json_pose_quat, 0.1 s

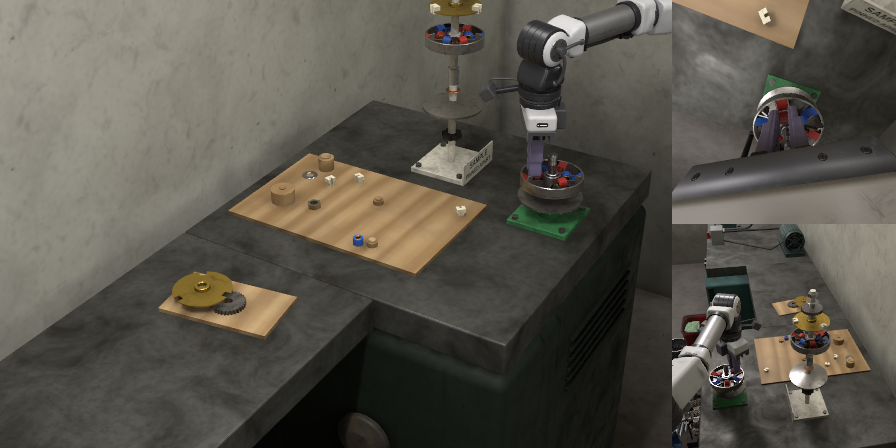R 600 -73 965, 0 -1 -100, 23 -97 1, 13. Base. Camera 464 1569 1856, 25 -82 -52, -96 -27 -3
{"arm": {"position": [0.600, -0.073, 0.965], "rotation": [0.004, 0.993, 0.118, -0.001], "gripper": 0.013}, "base": [0.000, 0.000, 0.000]}

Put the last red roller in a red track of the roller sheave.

{"arm": {"position": [0.600, -0.071, 0.965], "rotation": [0.006, 0.993, 0.114, 0.002], "gripper": 0.010}}
